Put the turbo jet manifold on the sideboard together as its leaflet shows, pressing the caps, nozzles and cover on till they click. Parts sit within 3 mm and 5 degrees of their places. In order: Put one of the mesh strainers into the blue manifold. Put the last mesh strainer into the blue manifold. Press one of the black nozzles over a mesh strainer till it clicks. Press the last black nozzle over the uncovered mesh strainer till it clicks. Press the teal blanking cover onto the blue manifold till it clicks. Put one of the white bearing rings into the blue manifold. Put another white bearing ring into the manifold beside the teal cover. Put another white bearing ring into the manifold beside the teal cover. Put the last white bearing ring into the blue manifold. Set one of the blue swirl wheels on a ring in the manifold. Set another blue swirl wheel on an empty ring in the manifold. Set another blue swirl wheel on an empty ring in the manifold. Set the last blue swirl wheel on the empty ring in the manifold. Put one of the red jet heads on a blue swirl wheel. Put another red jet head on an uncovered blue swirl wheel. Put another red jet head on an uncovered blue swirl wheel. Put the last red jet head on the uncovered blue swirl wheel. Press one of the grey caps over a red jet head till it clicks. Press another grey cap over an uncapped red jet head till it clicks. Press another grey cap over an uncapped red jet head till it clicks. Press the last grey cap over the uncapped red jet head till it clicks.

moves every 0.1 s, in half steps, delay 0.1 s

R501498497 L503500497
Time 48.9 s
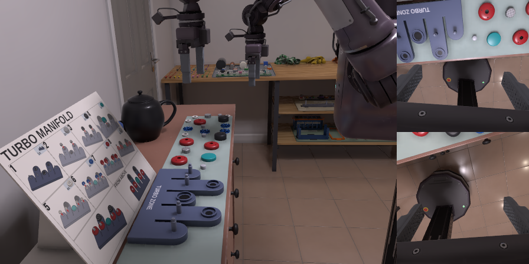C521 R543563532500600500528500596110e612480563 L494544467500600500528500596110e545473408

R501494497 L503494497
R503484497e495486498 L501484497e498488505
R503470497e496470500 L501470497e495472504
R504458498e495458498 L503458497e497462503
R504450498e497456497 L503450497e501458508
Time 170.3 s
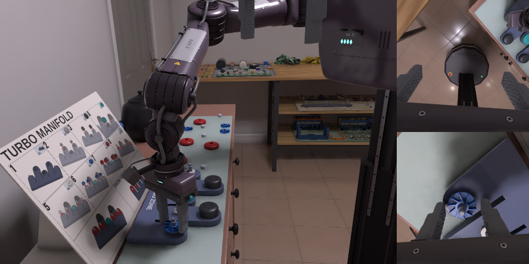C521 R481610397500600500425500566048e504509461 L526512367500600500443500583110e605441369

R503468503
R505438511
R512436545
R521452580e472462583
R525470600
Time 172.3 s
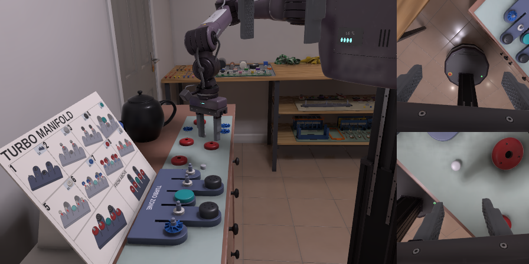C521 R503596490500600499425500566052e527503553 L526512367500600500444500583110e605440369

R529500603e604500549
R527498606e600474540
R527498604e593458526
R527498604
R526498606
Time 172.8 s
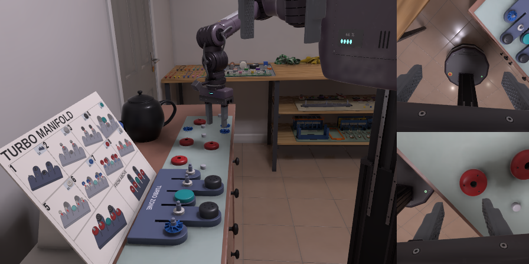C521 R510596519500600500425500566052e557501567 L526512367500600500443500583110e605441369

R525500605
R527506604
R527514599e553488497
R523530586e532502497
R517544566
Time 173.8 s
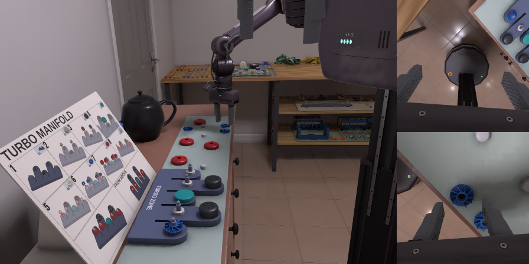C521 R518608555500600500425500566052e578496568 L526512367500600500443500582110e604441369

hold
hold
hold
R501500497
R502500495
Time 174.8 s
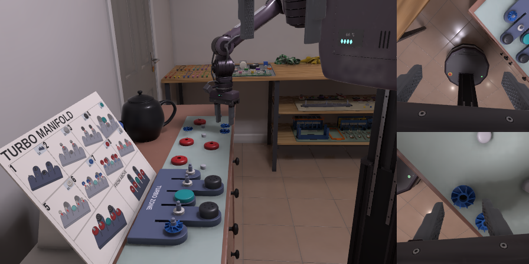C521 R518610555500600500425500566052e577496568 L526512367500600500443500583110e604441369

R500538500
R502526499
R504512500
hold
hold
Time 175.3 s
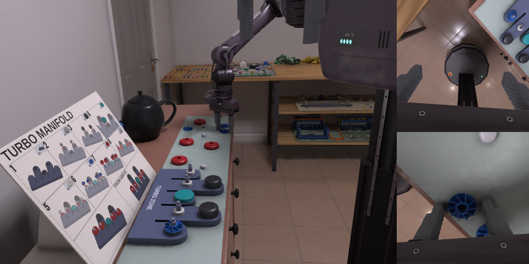C521 R518616555500600500425500566052e574498568 L526512367500600500443500583110e604441369

R502498499500500500482
R502500499e498510501
hold
hold
hold
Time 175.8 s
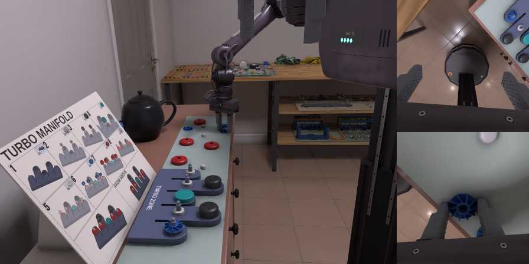C521 R518616555500600500425500566039e574499568 L526512367500600500443500583110e604441369

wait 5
R504498500
hold
hold
hold
R502468499
R501438493
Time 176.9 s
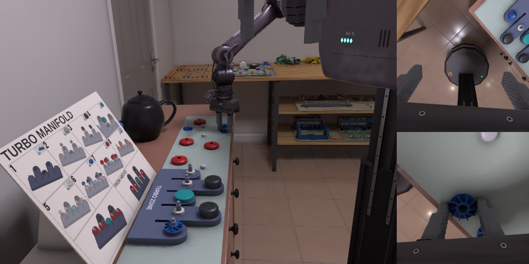C521 R518616555500600500425501566039e575498568 L526512367500600500443500582110e604441369

R497422473
R491422447e508492499
R484442422
R480466406
R474484398
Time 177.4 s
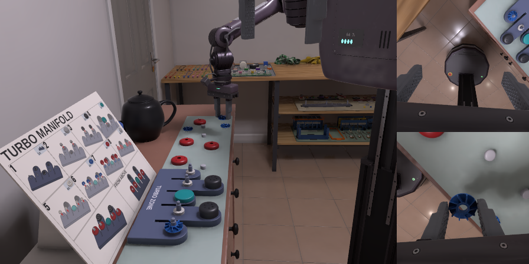C521 R516599544500600500425500566039e577496568 L527512367500600500443500582110e604441369

R475496395
R478500396
R479498398
R478496396
R480498396
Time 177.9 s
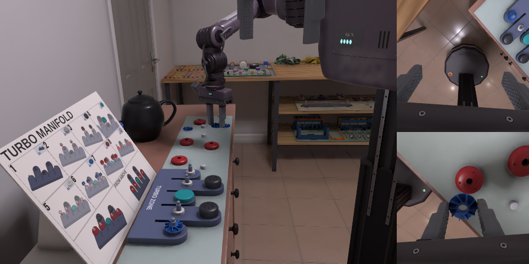C521 R508597513500600500425500566039e549500564 L526512367500600500444500583110e604441369

R478498396
R476498397
R479498398
R479498398
R479498398e412508416
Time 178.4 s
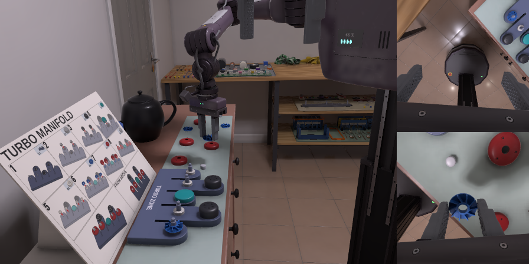C521 R501597485500600500425500566039e521505548 L526512367500600500444500583110e605441369

R478498396e420502408
R476496397e431504403
R478498396e440506399
R480500398e449500400
R479498398e456492392
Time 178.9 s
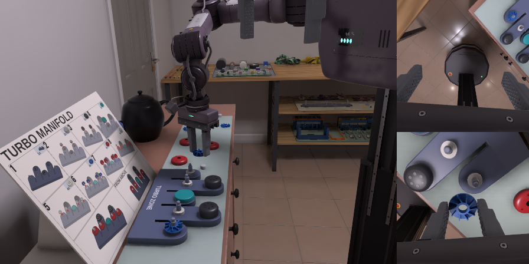C521 R494597456501600500425500566039e503505522 L526512367500600500443500582110e605441369

R477496399e465488391
R479498398
R479502398
R479504400e490494389
R481512410e499494396
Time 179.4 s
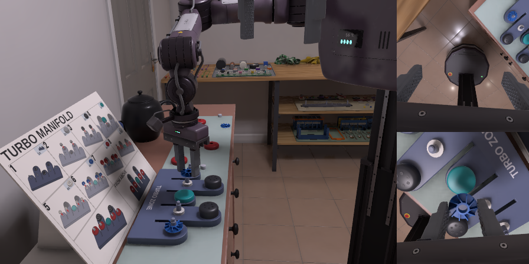C521 R487597430500600500425500566039e497504499 L526512367500600500444500583110e605441369

R483518425e506504413
R492524456e505518441
R497524482e504518468
R501514497
hold
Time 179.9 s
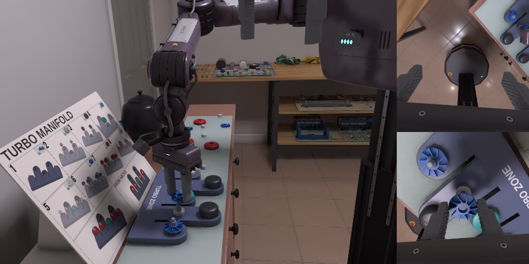C521 R483603413500600500425500566039e498505481 L526512367500600500443500583110e605441369

hold
hold
R498500496
R498504494
R500506496
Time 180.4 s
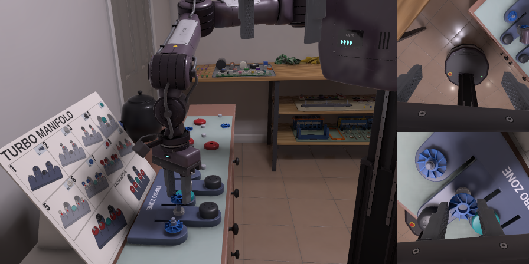C521 R483604413500600500425500566039e498505480 L526512367500600500443500583110e605441370

R502508499
R503512503
R503514503
R503518501
R502520499501500502510
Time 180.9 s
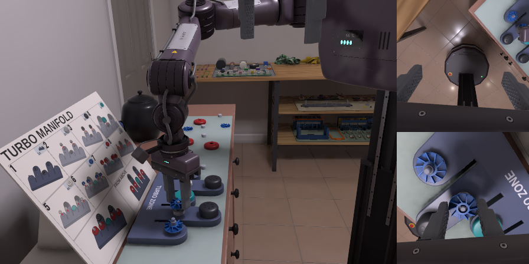C521 R482607413500600500425500566039e498507479 L526512367500600500443500583110e605441370

R502514499501500502509
R503504501500500500500
hold
hold
hold
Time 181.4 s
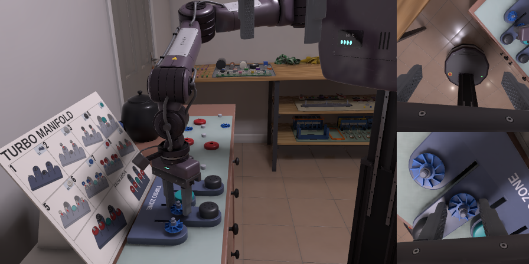C521 R482610413500600500425500566048e499509478 L526512367500600500443500583110e605441370

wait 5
R502498504
hold
R503498501
hold
R503492501
R503466501
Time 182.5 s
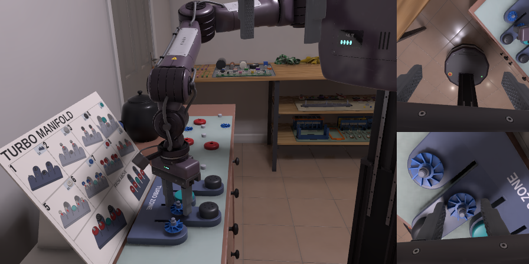C521 R482610413500600500425500566048e498509478 L526512367500600500443500583110e605441370

R506440508
R514438542
R520450578e492462577
R524470598e497468590
R527486606e504482596
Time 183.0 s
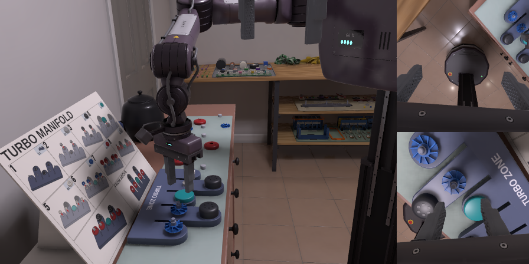C521 R484598422500600500425500566048e497502490 L526512367500600500443500582110e605441369

R528496608
R527498604502500499503
R527500604
R527498604
R529498603
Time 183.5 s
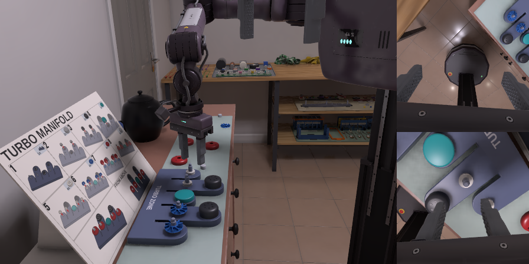C521 R491596451500600500425500566048e501500519 L526512367500600500443500583110e605441369

R529498605
R527498606500500500500
R527500604
R527500604
R527498606
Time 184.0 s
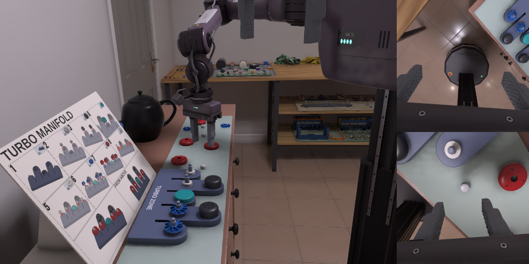C521 R499596483500600500425500566051e524503551 L526512368500600500443500583110e605441369

R529498603
R529500603
R529500603e599490545
R527498606e594468532 Le496502502
R526498606
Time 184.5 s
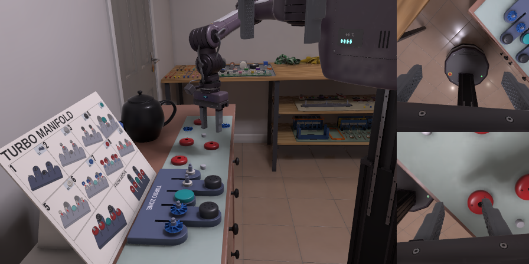C521 R505596509500600500425500566051e548504564 L526512367500600500443500582110e605441369

R525498605
R527498604
R527498604
R527498604e565486499
R527500604e555490496
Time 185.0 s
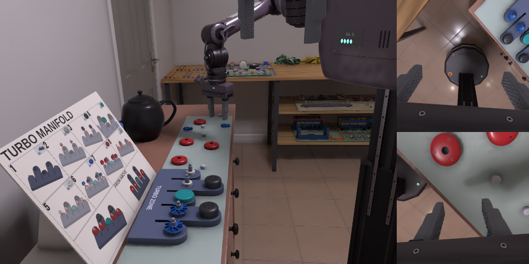C521 R513596541500600500425500566051e576496568 L526512367500600500443500582110e604441369

R527506604e542490495
R527514599e529494496
R523530586
R517544566
R510544539
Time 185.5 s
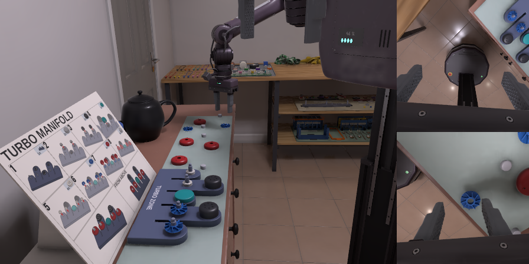C521 R519601568500600500425500566051e583495567 L526512367500600500443500582110e604441369

R505534513
R504518500
hold
hold
hold
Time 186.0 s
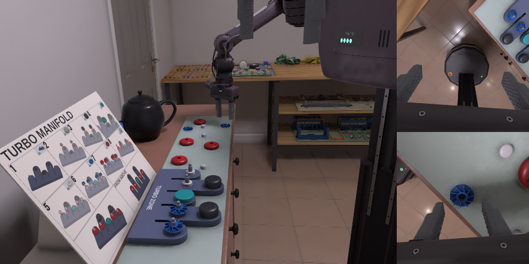C521 R520608571500600500425500566051e582496567 L526512367500600500443500582110e604441369

R502520499
R502542499
R502540499
R502526499
R502512499
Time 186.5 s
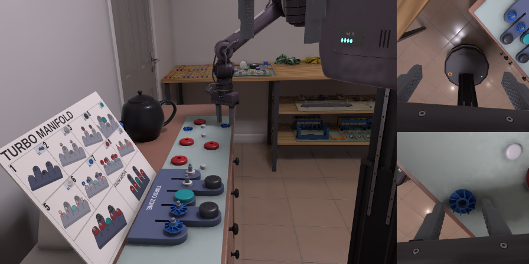C521 R520614571500600500425500566051e579499568 L526512367500600500443500582110e604441369

R504502498
Re504508500
R504496498500500500483
R502498499
hold
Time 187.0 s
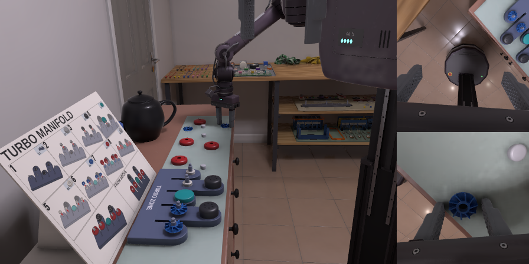C521 R520616571500600500425500566051e578500568 L526512367500600500443500582110e604441369

hold
hold
hold
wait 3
R502466499500500500505
R499434494
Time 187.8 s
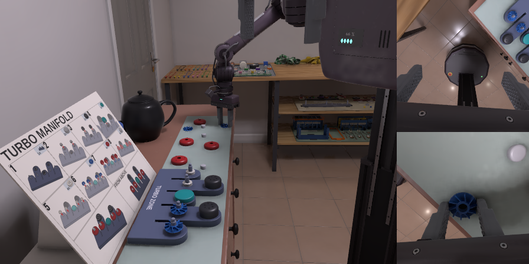C521 R520616571500600500425500566038e578500568 L526512367500600500443500582110e604441369

R497420468
R490422441
R482444416e494498501
R475468400e476512506
R473486394e455518506
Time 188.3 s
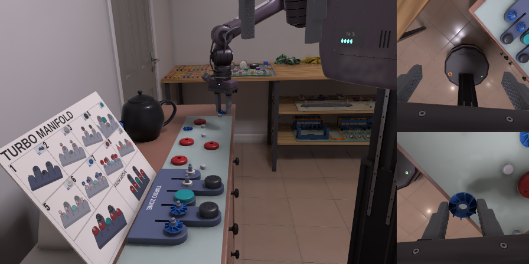C521 R516598556500600500425500566038e580496567 L527512367500600500443500582110e604441370

R472496392
R474500392
R476498393
R476498393
R474498392
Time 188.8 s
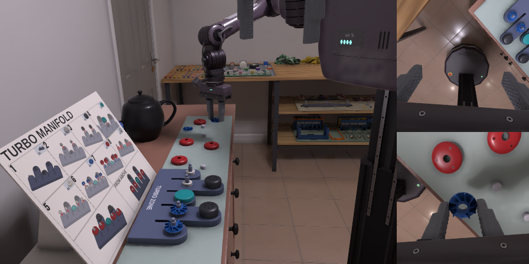C521 R508597527500600500425500566038e560499567 L526512367500600500443500583110e604441370

R474498392
R474498394
R474498394
R474498394
R474498394
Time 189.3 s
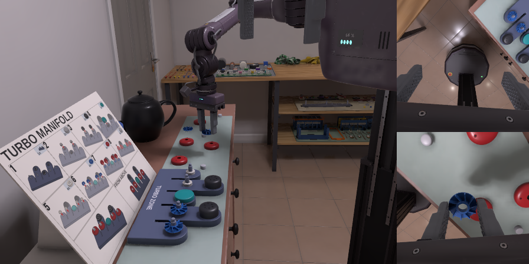C521 R501597500500600500425500566038e536502559 L526512367500600500444500583110e605441370

R476498393e404508421
R476498393e412500416
R474498394
R474500394
R475502395
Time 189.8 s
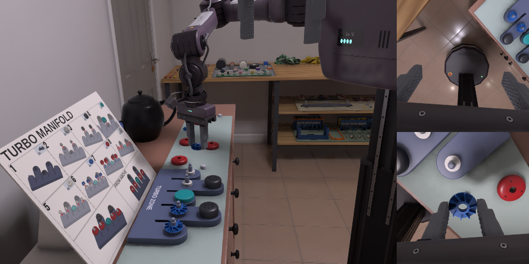C521 R492597468500600500425500566038e508505532 L526512367500600500443500582110e605441369

R476510404
R483520418
R491524447
R497524477
R500516496
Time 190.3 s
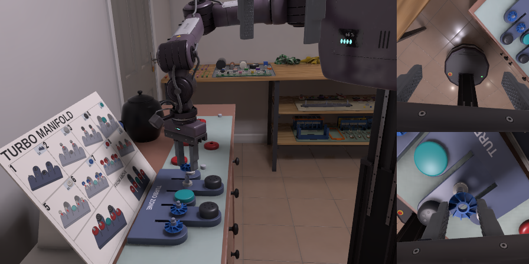C521 R486602446501600500425500566038e500508514 L526512367500600500443500582110e605441369

hold
hold
hold
hold
hold
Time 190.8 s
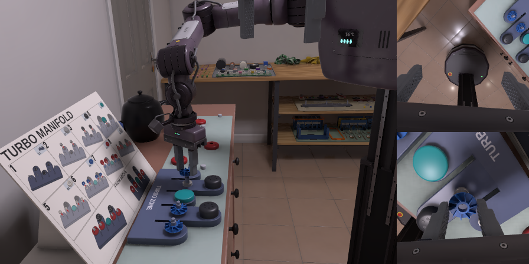C521 R486603446500600500425500566038e500508514 L526512367500600500443500583110e605441369

R504498498
hold
hold
hold
hold
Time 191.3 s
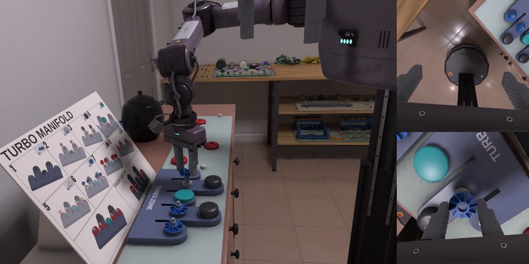C521 R486603446500600500425500566038e500508514 L526512367500600500443500583110e605441369

R503500497
R502502495
R501504497
R502508499
R503512501
R503514501
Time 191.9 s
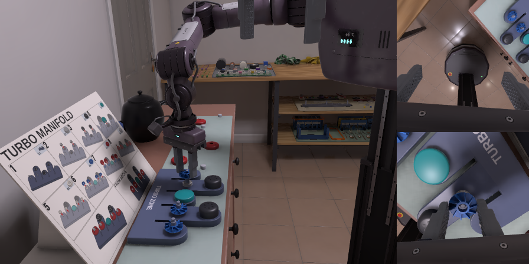C521 R486605445500600500425500566038e500509513 L526512367500600500443500583110e605441369

R502518499e497502488
R504520498500500500510
R504512498
hold
hold
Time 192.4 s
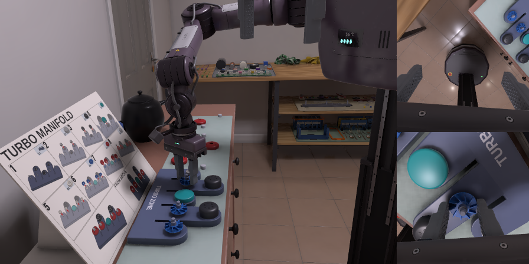C521 R486610445501600500425500566038e500510511 L526512367500600500443500583110e605441369

hold
hold
hold
hold
R503468501
R504440509499502503500
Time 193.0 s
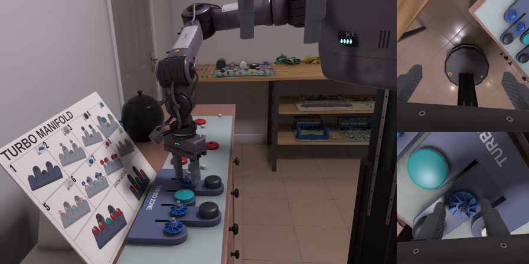C521 R486609446501600500425500566048e500510512 L526512367500600500443500582110e605441369

R501438539500510504500
R501450574500516504500
R499468594498520505500
R497484601496520506500
R498494603498520505500
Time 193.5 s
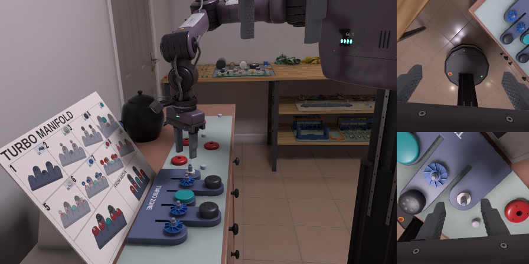C521 R485596462496600499434498575048e506505528 L526512367500600500443500583110e605441369

R500498602498520505503
R499498600498520505500
R499498600498520505500
R500498602498520505500
R498498603498520505500
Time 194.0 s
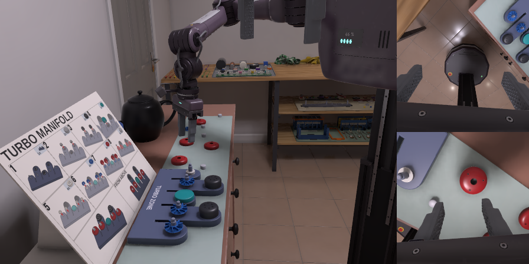C521 R484596494490599497451498587051e529503555 L526512367500600500443500582110e605441369

R498498603498520505500e576498546 Le493502505
R498498603498520505500e575500538
R498498603498520505500e572498530
R499498605498520505500e567496526
R498498603499522507500e562496519
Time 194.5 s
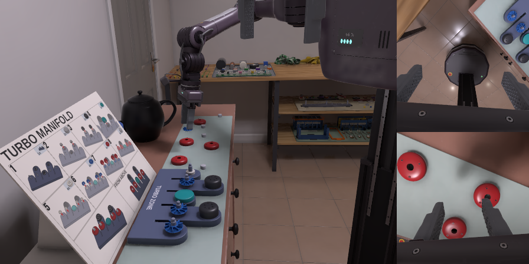C521 R483596523485599497469498595051e551502565 L526512367500600500444500583110e605441369

R500498602499522507500e554494514
R500498602498520505500e545494509
R498500603498520505500e540498507
R498506603498520505500e530502505
R497514599498520505500e519502503
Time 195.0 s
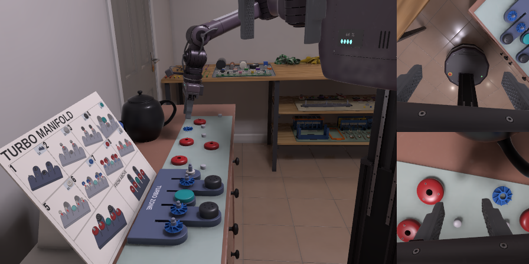C521 R482596549480598498487499599051e562501568 L526512367500600500443500583110e605441370

R498530583499520507500e507506501
R501542563501518506500e496510502
R501542534500512504500e490510498
R502534510e484508498
R502516499500502500500e488506498
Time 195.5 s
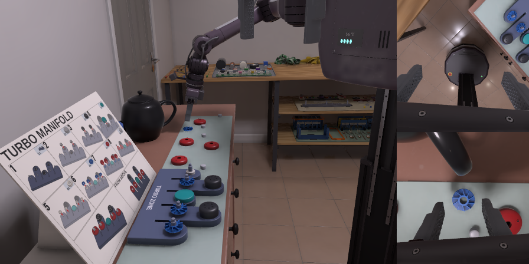C521 R481607566476597500501500600051e564503568 L526512367500600500443500582110e605441369

R504502498
R504498500
hold
R504502500
R504520498
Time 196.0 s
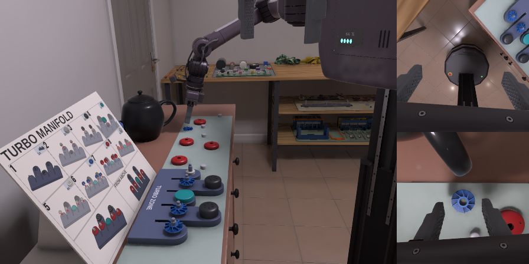C521 R481607566476597500502500600051e564503568 L526512367500600500443500582110e605441369

R502536499
R502536499
R502526499
R504512500
hold
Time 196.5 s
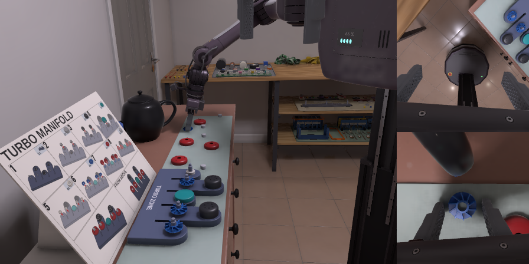C521 R481616566476597500502500600051e560505567 L526512367500600500443500583110e605441369

hold
R504496498500500500483
R502498499
hold
hold
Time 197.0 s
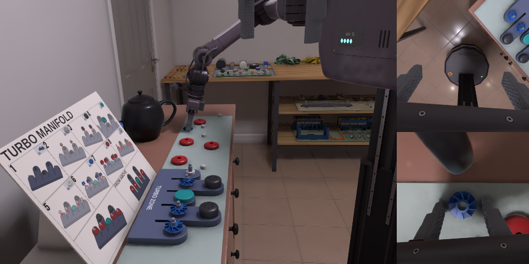C521 R481616566476597500502500600044e560505567 L526512367500600500443500582110e605441369

hold
R504498498
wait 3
R502466499
R502434495501498502500
R506418473500488500500e530486505
